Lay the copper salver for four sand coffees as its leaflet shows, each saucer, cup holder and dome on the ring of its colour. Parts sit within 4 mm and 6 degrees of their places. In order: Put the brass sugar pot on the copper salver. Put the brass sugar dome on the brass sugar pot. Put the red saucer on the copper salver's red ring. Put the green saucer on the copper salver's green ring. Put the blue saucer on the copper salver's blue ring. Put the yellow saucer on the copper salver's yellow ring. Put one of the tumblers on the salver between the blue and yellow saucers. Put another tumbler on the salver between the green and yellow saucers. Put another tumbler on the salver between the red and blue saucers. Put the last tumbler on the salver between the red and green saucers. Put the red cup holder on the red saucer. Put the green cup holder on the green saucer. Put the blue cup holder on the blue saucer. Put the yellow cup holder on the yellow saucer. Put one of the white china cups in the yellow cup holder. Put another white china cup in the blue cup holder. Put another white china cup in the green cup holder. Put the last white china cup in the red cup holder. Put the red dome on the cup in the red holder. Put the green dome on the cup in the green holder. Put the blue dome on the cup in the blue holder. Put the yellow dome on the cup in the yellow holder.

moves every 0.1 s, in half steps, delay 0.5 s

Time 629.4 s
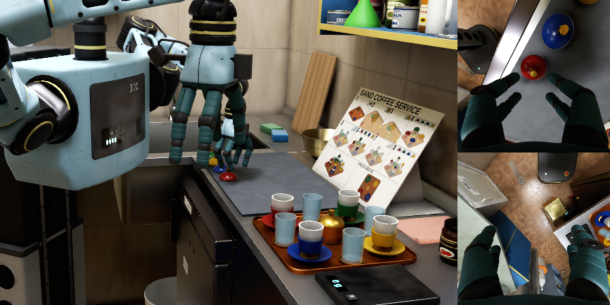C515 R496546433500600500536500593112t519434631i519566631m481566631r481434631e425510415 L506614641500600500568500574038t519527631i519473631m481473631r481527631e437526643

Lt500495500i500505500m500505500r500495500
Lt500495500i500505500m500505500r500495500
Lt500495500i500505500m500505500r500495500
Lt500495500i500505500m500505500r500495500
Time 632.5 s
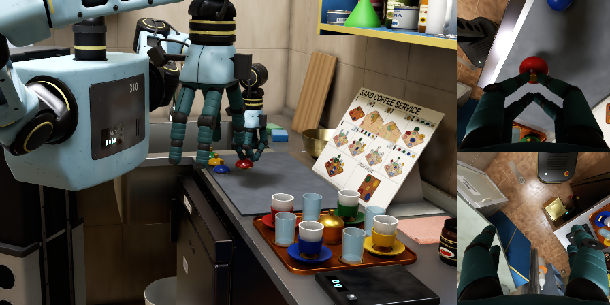C515 R496546433500600500536500593112t519434631i519566631m481566631r481434631e425510415 L521603623500600501568500574007t518511630i519488631m481494630r481506630e453529647

L531482366
L523484363
L516484364e619570431
L508486367
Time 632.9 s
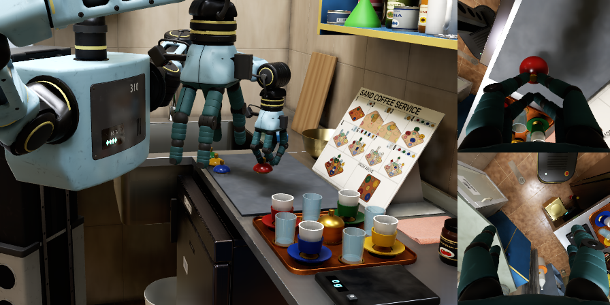C515 R496546433500600500536500593112t519434631i519566631m481566631r481434631e424510415 L531600602500600501568500574007t518511630i519488631m481494630r481506630e474538648

L502490375
L497504400
L494514431
L494514465
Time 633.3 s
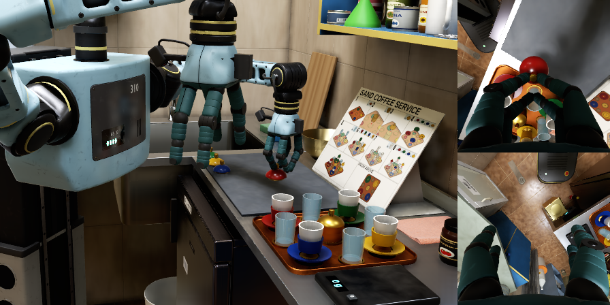C515 R496546433500600500536500593112t519434631i519566631m481566631r481434631e424510415 L537597579500600501567500574007t518511630i519488631m481494630r481506630e496551639

hold
hold
hold
hold
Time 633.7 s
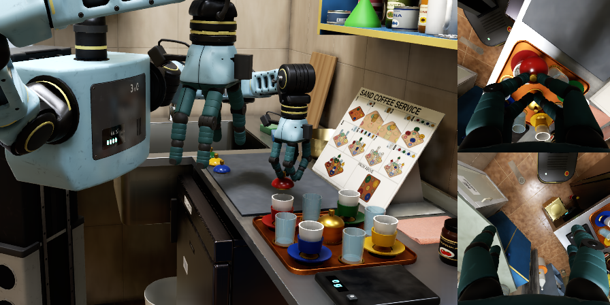C515 R496546433500600500536500593112t519434631i519566631m481566631r481434631e424510415 L539596559500600501568500574007t518511630i519488631m481494630r481506630e510558627

L501510502495500504500
L503518500491500505500
L501520502
L500516503
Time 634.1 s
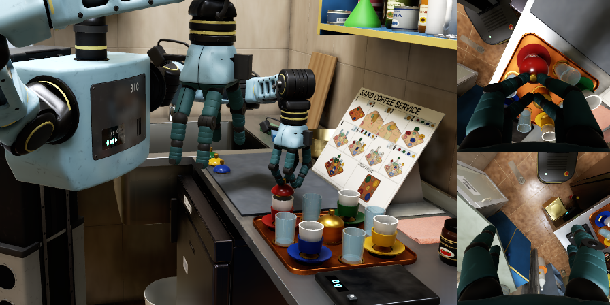C515 R496546433500600500536500593112t519434631i519566631m481566631r481434631e424510414 L538598556500600500568500574007t518511630i519488631m481494630r481506630e511559626

L498508501498500501500
hold
Lt501493498i500515494
hold
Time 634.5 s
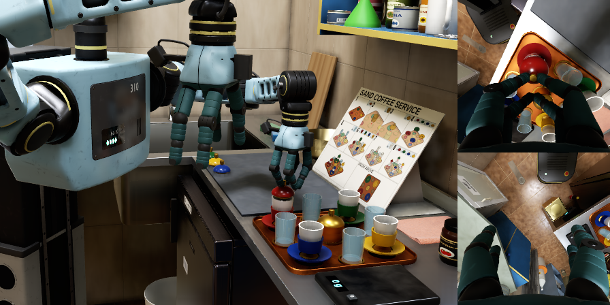C515 R496546433500600500536500593112t519434631i519566631m481566631r481434631e424510414 L539600556498600497568503574007t518511630i519488631m481494630r481506630e509560627

hold
L498502501500498500500t500496498i500507497m500506497r500495497
Lt499500500i500499500m500501500r500501500
Lt499502500i500497500m500498500r500502500
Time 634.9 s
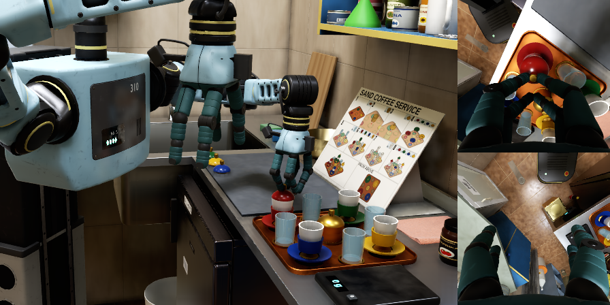C515 R496546433500600500536500593112t519434631i519566631m481566631r481434631e424510414 L539601556497600496567505574007t518511630i519488631m481494630r481506630e509560627

Lt500504500i500496500m500495500r500504500
Lt500511500i500490500m500486500r500513500
Lt500514500i500487500m500482501r500517501
Lt500510500i500491500
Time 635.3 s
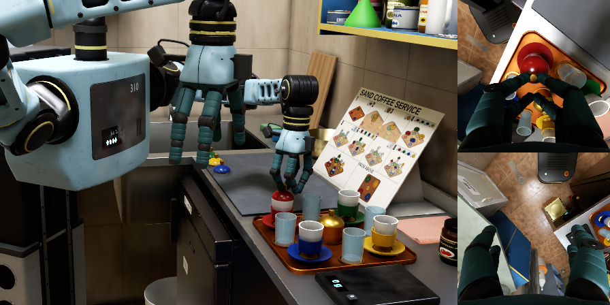C515 R496546433500600500536500593112t519434631i519566631m481566631r481434631e424510414 L539601556497600496567505574008t519512631i519488631m481494630r481506630e509560627

L496496501r500509500
L497484505m500496500
L496470514500502500500
L492458541
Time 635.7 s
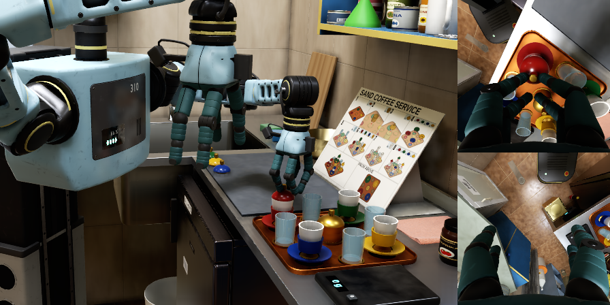C515 R496546433500600500536500593112t519434631i519566631m481566631r481434631e424510415 L539602556497600496567505574023t518519631i519480631m481486631r481514631e509560627

L488458573502502499500
L483470604
L478486623
L476500630
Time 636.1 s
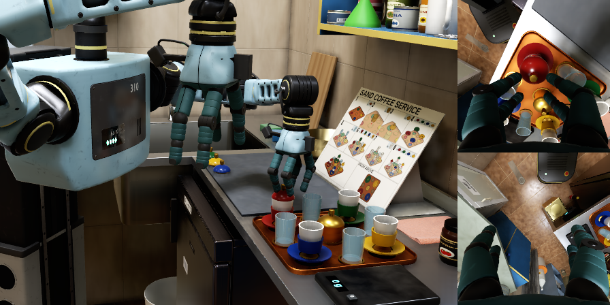C515 R496546433500600500536500593112t519434631i519566631m481566631r481434631e424510415 L539600557497600496567505574037t518527631i519474631m481474631r481526631e509559627

L473508633
L472510631503500500500
L469512631e378432532
L468512629e385442519
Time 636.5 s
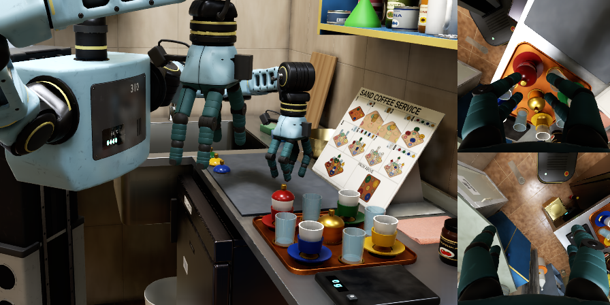C515 R496546433500600500536500593112t519434631i519566631m481566631r481434631e424510414 L537594569498600496568504574037t518527631i519474631m481474631r481526631e498551638

L465512629e391452508
L462512629e398458500
L459512629503500497500e407466492
L458512627e413474490
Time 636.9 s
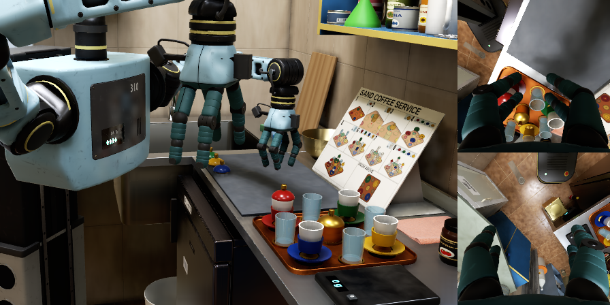C515 R496546433500600500536500593112t519434631i519566631m481566631r481434631e424510415 L532596592498600497568504573037t518527631i519474631m481474631r481526631e476538647

L457512625
L455512627503498500500
L454512625
L451512625
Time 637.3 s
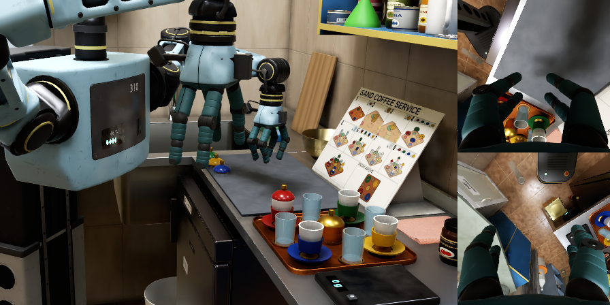C515 R496546433500600500536500593112t519434631i519566631m481566631r481434631e425510415 L527598614498600497568504573037t518527631i519474631m481474631r481526631e457530648

L448512625504500499500e457502489
L447512623
L444514623
L443514621
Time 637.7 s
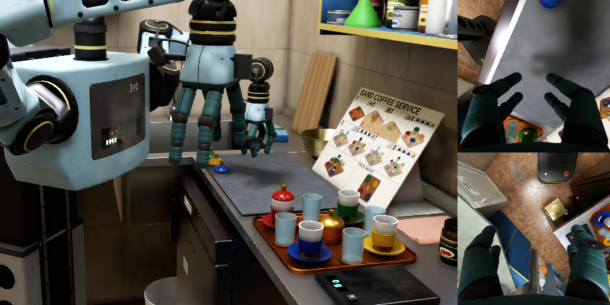C515 R496546433500600500536500593112t519434631i519566631m481566631r481434631e425510415 L519601636499600497568503574037t518527631i519474631m481474631r481526631e445527646

L442514620503500500500
L442514620e487518500
L440514618504500499500e494526505
L441520610
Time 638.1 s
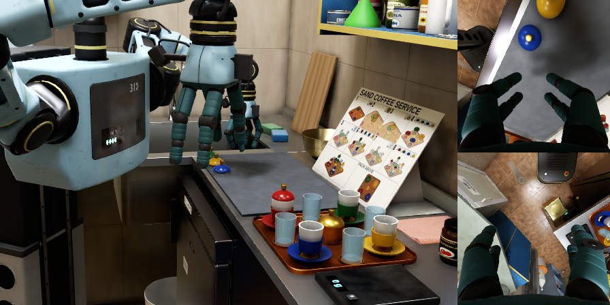C515 R496546433500600500536500593112t519434631i519566631m481566631r481434631e425510415 L511603657500600498568502574037t518527631i519474631m481474631r481526631e438528644

L445528599
L458534574
L475536548
L488524523
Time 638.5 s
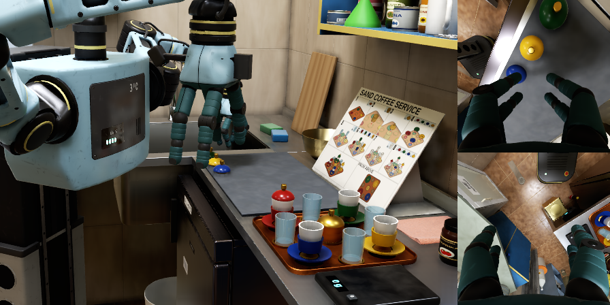C515 R496546433500600500536500593112t519434631i519566631m481566631r481434631e425510415 L501606678500600498568501574037t518527631i519474631m481474631r481526631e436531644

hold
hold
hold
hold
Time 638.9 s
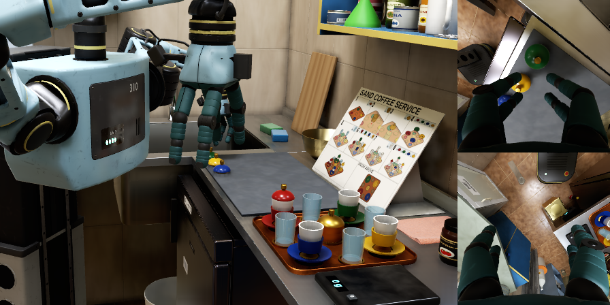C515 R496546433500600500536500593112t519434631i519566631m481566631r481434631e425510415 L492611694500600499567501574037t518527631i519474631m481474631r481526631e437535645

hold
L500500497
hold
hold
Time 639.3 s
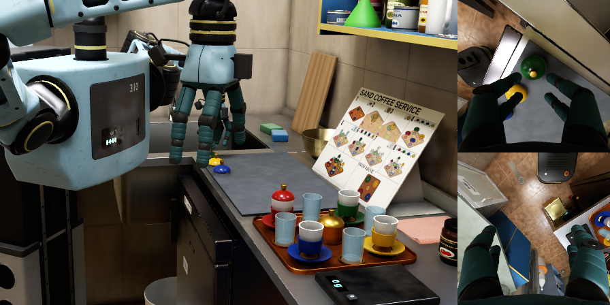C515 R496546433500600500536500593112t519434631i519566631m481566631r481434631e425510415 L491613696500600500568500574037t518527631i519474631m481474631r481526631e438536646

hold
L499508498t500495500i500505500m500506500r500495500
L499518496
L499522496t500495500i500505500m500506500
L499518498t500495500i500505500m500506500r500496500
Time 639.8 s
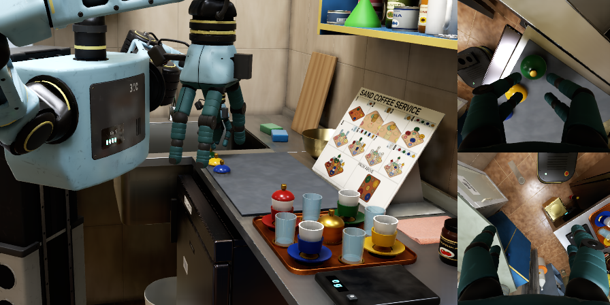C515 R496546433500600500536500593112t519434631i519566631m481566631r481434631e425510415 L491613696500600500568500574037t518527631i519474631m481474631r481526631e438536646

L497512500t500495500i500505500m500506500r500496500
L499506498t500495500i500505500m500506500r500496500
L499502498t500495500i500505500m500506500r500496500
Lt500495500i500505500m500506500r500496500
Lt500495500i500505500m500506500r500496500
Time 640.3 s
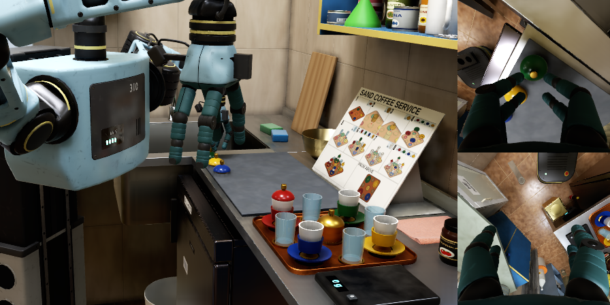C515 R496546433500600500536500593112t519434631i519566631m481566631r481434631e425510415 L491616695500600500568500574026t518521631i519479631m481480631r481522631e438537646

Lt500495500i500505500m500506500r500496500
Lt501500500i500501500m500506500r500496500
Lm500505500r500496501
Lr500496500
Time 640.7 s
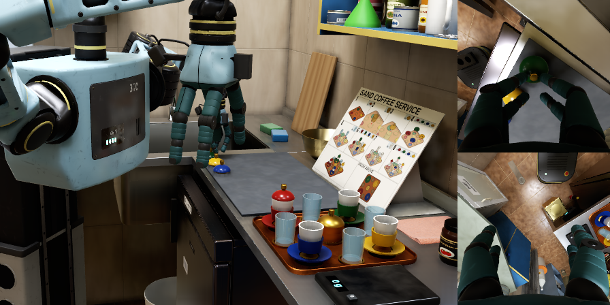C515 R496546433500600500536500593112t519434631i519566631m481566631r481434631e425510415 L491618695500600500568500574014t518515631i519484631m481487631r481517631e438537646

Lr500495500
Lr500494500
hold
Lt500498499i500504498m500504498r500497498
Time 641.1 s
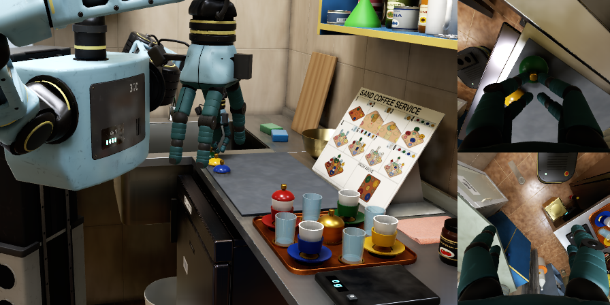C515 R496546433500600500536500593112t519434631i519566631m481566631r481434631e425510415 L491618695500600500568500574010t519513631i519486632m481493631r481513631e438537646

Lt500494498i500509497m500510496r500493496
hold
hold
L499482498i500508497m500508496
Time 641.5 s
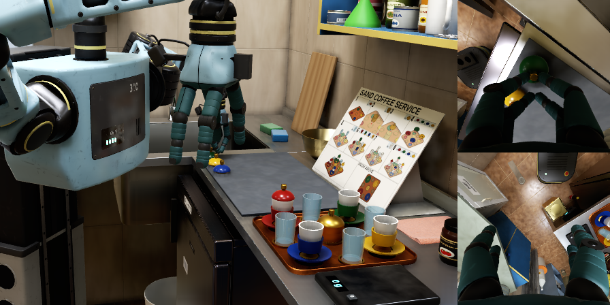C515 R496546433500600500536500593112t519434631i519566631m481566631r481434631e425510415 L491618695500600500568500574011t519513631i519486632m481495632r481508632e438537646

L500462494
L510438478i500509496m500509495r500492496e488476492
L525426455e485470489
L546432427t500494498i500510496m500509495r500491496e491470489
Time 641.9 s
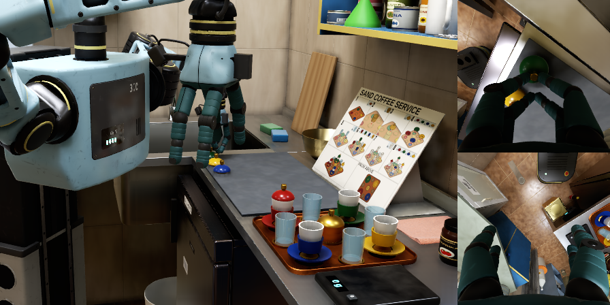C515 R496546433500600500536500593112t519434631i519566631m481566631r481434631e425510415 L491618695500600500567500574008t519512631i519488631m481496631r481508631e438537646

L562448403t500493497i500510496m500511495r500489495e499472493
L573468388t500492497i500512495m500512494r500488495e512478498
L578480382i500513494m500513493r500487494e520482502
L580488380e531488505
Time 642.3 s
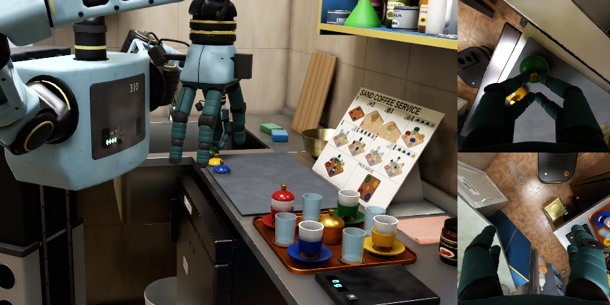C515 R496546433500600500536500593112t519434631i519566631m481566631r481434631e425510415 L492611694500600500567500574008t519512631i519488631m481497631r481508631e437533645

L578490379i500513495e539494509
L578490379e547500513
L578490379
L578492379
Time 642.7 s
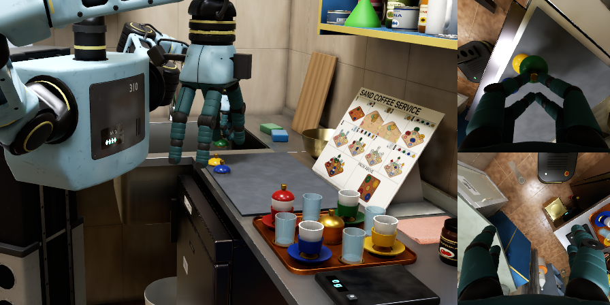C515 R496546433500600500536500593112t519434631i519566631m481566631r481434631e425510415 L503603678500600501567499574007t519512631i519488631m481497631r481508631e438529644

L577492380
L577492380
L577490380
L577490380e599542506
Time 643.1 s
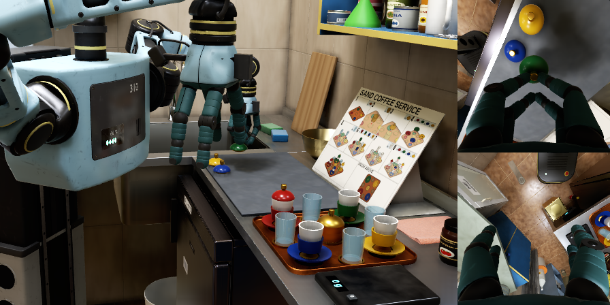C515 R496546433500600500536500593112t519434631i519566631m481566631r481434631e425510415 L517601658500600501567500574007t519512631i519489631m481497631r481508631e445528646

L577490380
L577490380
L577490380
L577490380
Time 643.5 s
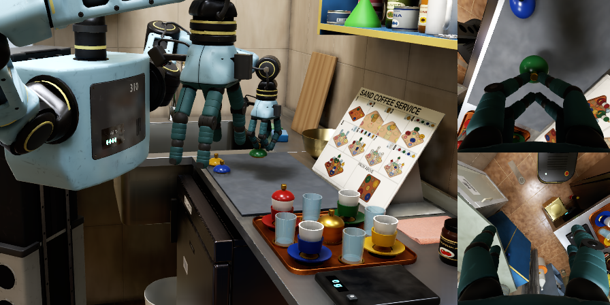C515 R496546433500600500536500593112t519434631i519566631m481566631r481434631e425510415 L531600638499600501567500574007t519512631i519489631m481497631r481508631e459530648

L577490380
L577490380
L575490382
L575490382
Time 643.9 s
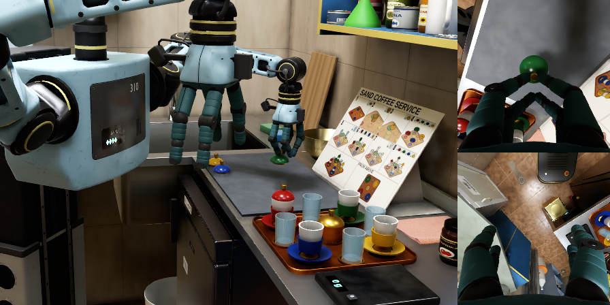C515 R496546433500600500536500593112t519434631i519566631m481566631r481434631e424510415 L545598617499600501567500574007t519512631i519489631m481497631r481508631e478539647

L575490382
L575492384
L570498391
L554508415
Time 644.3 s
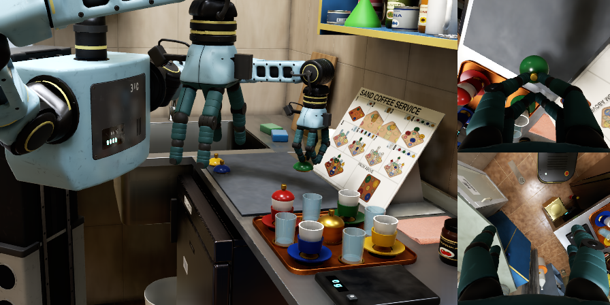C515 R496546433500600500536500593112t519434631i519566631m481566631r481434631e424510415 L559597597499600500567500574007t519512631i519489631m481497631r481508631e499552638

L535516442
L517514470
hold
L502502499
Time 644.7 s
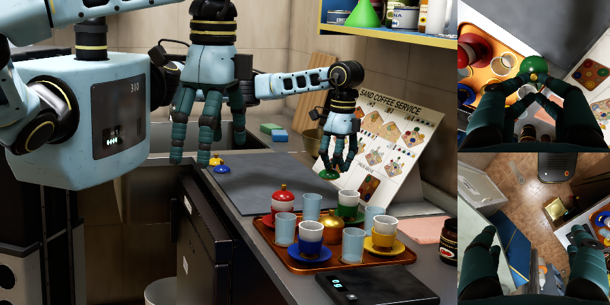C515 R496546433500600500536500593112t519434631i519566631m481566631r481434631e424510414 L573595577499600500567501574007t519512631i519489631m481497631r481508631e515559619

hold
hold
hold
hold
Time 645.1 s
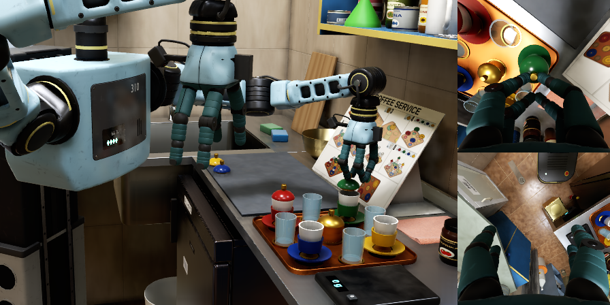C515 R496546433500600500536500593112t519434631i519566631m481566631r481434631e424510414 L579598567499600500567500574007t519512631i519489631m481497631r481508631e519560612

L497498503
L495498504
hold
hold
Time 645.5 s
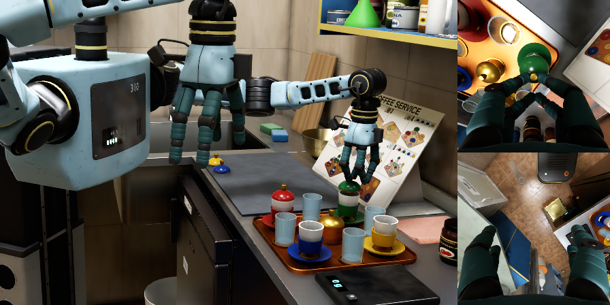C515 R496546433500600500536500593112t519434631i519566631m481566631r481434631e424510414 L579598567500600500568500574007t519512631i519489631m481497631r481508631e519560612

hold
L499510498
L499520496
L499524496
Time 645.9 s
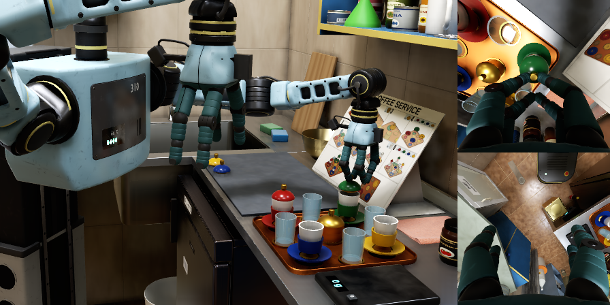C515 R496546433500600500536500593112t519434631i519566631m481566631r481434631e424510414 L579598567500600500567500574007t519512631i519489631m481497631r481508631e519560612

L499518498
hold
hold
L497502500
hold
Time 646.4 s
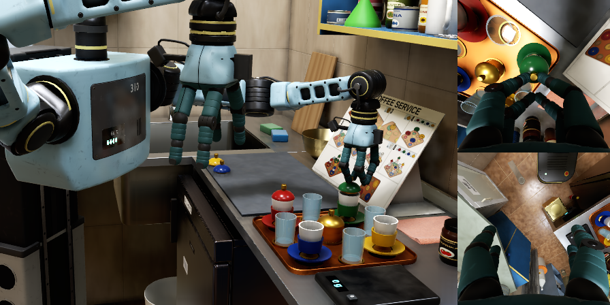C515 R496546433500600500536500593112t519434631i519566631m481566631r481434631e424510414 L579600567500600500568500574007t519512631i519489631m481497631r481508631e519561612

hold
L498502501500502500500t500496498i500506497m500506497r500493497
Lt500499500i500499500m500501500r500501500
Lt500502500i500498500m500498500r500502500
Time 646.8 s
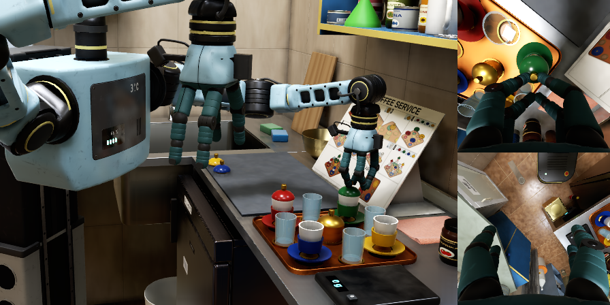C515 R496546433500600500536500593112t519434631i519566631m481566631r481434631e424510414 L579602567500600500568500574007t519512631i519489631m481497631r481508631e519562612

Lt500504500i500496500m500496500r500504500
L497500500t500511500i500490500m500484500r500511500
Lt500515500i500485500m500479500r500515500
Lt500509500i500490500r500513500
L496496501
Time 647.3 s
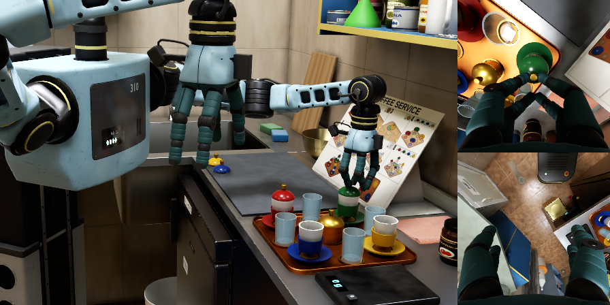C515 R496546433500600500536500593112t519434631i519566631m481566631r481434631e424510414 L580602567500600500568500573010t519513631i519487631m481496631r481510631e519562612

L494484505
L486470514500498500500
L467462538
L443466566e461478572
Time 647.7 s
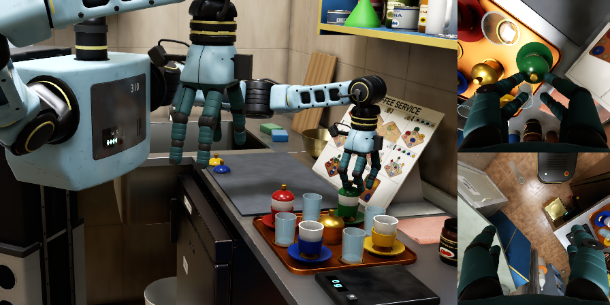C515 R496546433500600500536500593112t519434631i519566631m481566631r481434631e424510414 L579602567500600500568500573035t519526631i519475631m481478631r481523631e519562612

L424480590
L412496603
L407508607
L406514608
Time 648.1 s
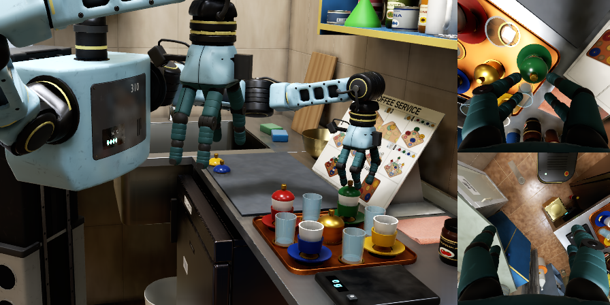C515 R496546433500600500536500593112t519434631i519566631m481566631r481434631e424510414 L578598569500600500568500574036t519526631i519474631m481474631r481526631e518561615

L407514607
L406514608
L406514608
L406514608
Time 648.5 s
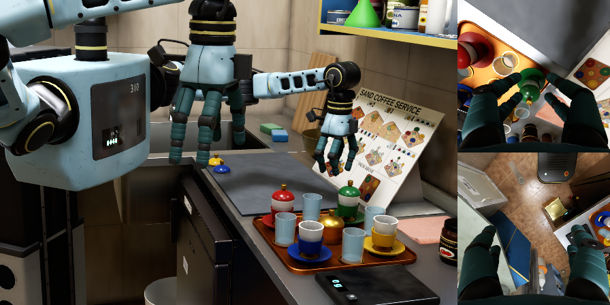C515 R496546433500600500536500593112t519434631i519566631m481566631r481434631e424510414 L564597585501600500567499574036t519526631i519474631m481474631r481526631e505556632

L406514608e377424522
L407514607
L407516607
L408516609
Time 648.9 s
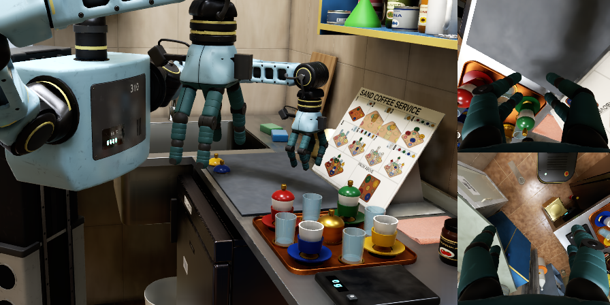C515 R496546433500600500536500593112t519434631i519566631m481566631r481434631e424510415 L549599603501600500568499574036t519526631i519474631m481474631r481526631e484543645

L407516607
L407514607e402474480
L407514607e408484478
L409516606e418490477
